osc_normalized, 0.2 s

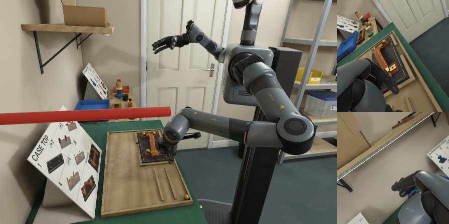R 461 -118 1329, 35 85 -40, 91 -40 -5, 96, tips 17 -13 122, 29 106 123, 6 107 125, -18 107 121. L 333 292 916, 0 0 -100, -50 87 0, 16, tips 17 -24 123, 25 -68 125, 6 -44 75, -13 -40 67. Base. Camera 218 1036 1440, 15 -91 -38, -98 -19 5

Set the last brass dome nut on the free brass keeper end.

[0.000, 0.000, 0.000, 0.000, 0.000, 0.000, -1.00, 0.000, 0.000, 0.000, 0.000, 0.000, 0.000, 0.000, 0.000, 0.000, 0.000, 0.000, 0.000, -0.195, 0.265, -0.029, -0.007, -0.010, -0.001, 0.68, 0.000, 0.000, 0.000, 0.000, 0.000, 0.000, 0.000, 0.000, 0.000, 0.000, 0.000, 0.000, 0.000, 0.000, 0.000]
